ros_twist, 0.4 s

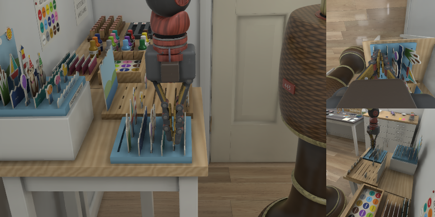R 609 238 856, -1 0 -100, 95 -31 -1, 1. Camera 808 943 1261, -22 -87 -43, -96 26 -4

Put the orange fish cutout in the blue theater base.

twist: {linear: {x: 0.000, y: 0.000, z: -0.001}, angular: {x: 0.00, y: 0.00, z: 0.00}}
gripper: {position: 0.016}
